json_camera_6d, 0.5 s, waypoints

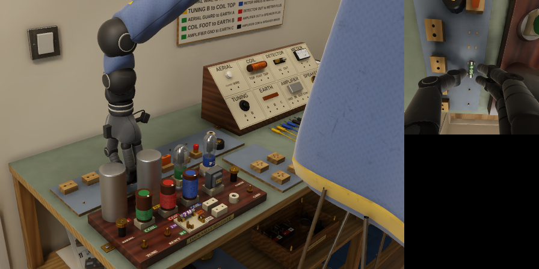R -202 105 1177, -3 90 43, 69 34 -65, 20, tips 0 -22 177, 15 21 178, -15 20 178. Base. Camera 670, 4 -89 -44
{"arm": {"position": [-0.202, 0.105, 1.177], "rotation": [0.728, -0.278, 0.627, 0.685, 0.336, -0.646], "gripper": 0.020, "thumb": [0.000, -0.022, 0.177], "index": [0.015, 0.021, 0.178], "middle": [-0.015, 0.020, 0.178]}, "base": [0.000, 0.000, 0.000]}

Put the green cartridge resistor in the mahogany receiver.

{"arm": {"position": [-0.202, 0.122, 1.186], "rotation": [0.727, -0.277, 0.628, 0.685, 0.344, -0.642], "gripper": 0.020, "thumb": [0.000, -0.022, 0.177], "index": [0.015, 0.021, 0.178], "middle": [-0.015, 0.020, 0.178]}, "base": [0.000, 0.000, 0.000]}
